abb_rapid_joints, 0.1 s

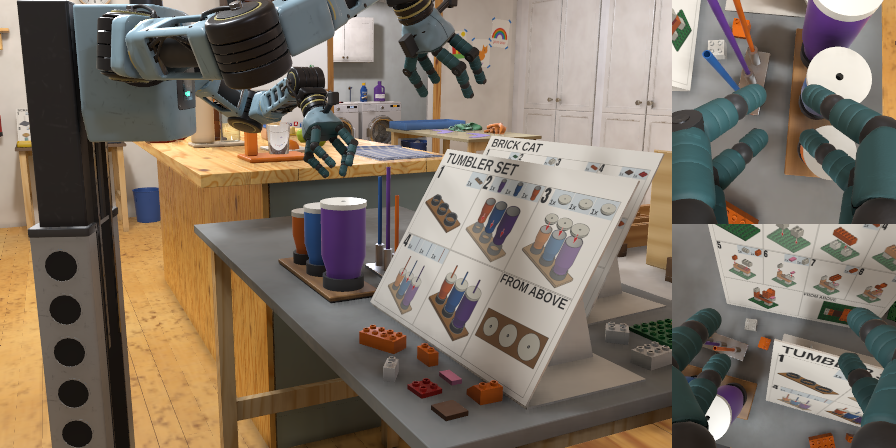R joints 84 50 -61 99 -98 78 -79, 585 -171 377, 49 35 -80, 58 -82 0, 84, tips 19 -50 131, 19 51 131, -19 50 131, -19 -50 131. L joints 39 53 -49 133 -113 66 -90, 405 52 213, 26 -59 -76, -91 -41 1, 23, tips 18 20 131, 19 -20 131, -19 -20 131, -19 20 131. Torso joints 729. Base. Camera 323 -1316 386, 6 98 -21, 100 -6 -1
T_ROB_R: MoveAbsJ [84.0,50.5,-61.5,98.6,-97.6,77.9,-78.9], vmax, fine, tool0;
T_ROB_R: g_MoveTo 84.2;
T_ROB_R: Set_thumb [19.1,-49.9,130.7];
T_ROB_R: Set_index [18.6,50.5,131.2];
T_ROB_R: Set_middle [-18.6,50.1,131.2];
T_ROB_R: Set_ring [-18.6,-49.6,131.1];
T_ROB_L: MoveAbsJ [39.4,52.8,-49.3,132.8,-113.2,65.7,-89.7], vmax, fine, tool0;
T_ROB_L: g_MoveTo 23.3;
T_ROB_L: Set_thumb [18.5,19.8,131.5];
T_ROB_L: Set_index [18.6,-19.7,130.9];
T_ROB_L: Set_middle [-18.6,-19.9,131.0];
T_ROB_L: Set_ring [-18.6,20.1,131.0];
Set_torso [729.2];
Set_base [0.0,0.0,0.0];

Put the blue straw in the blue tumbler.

T_ROB_R: g_MoveTo 84.7;
T_ROB_R: Set_thumb [19.0,-50.1,130.7];
T_ROB_R: Set_index [18.6,50.6,131.1];
T_ROB_R: Set_middle [-18.6,51.1,131.0];
T_ROB_R: Set_ring [-18.6,-50.6,131.0];
T_ROB_L: MoveAbsJ [42.3,48.4,-49.3,127.9,-118.8,67.9,-82.0], vmax, fine, tool0;
T_ROB_L: g_MoveTo 23.1;
T_ROB_L: Set_thumb [18.5,19.0,131.0];
T_ROB_L: Set_index [18.6,-19.5,131.2];
T_ROB_L: Set_middle [-18.6,-19.3,130.9];
T_ROB_L: Set_ring [-18.6,19.9,131.0];
Set_base [-0.1,-0.1,0.0];
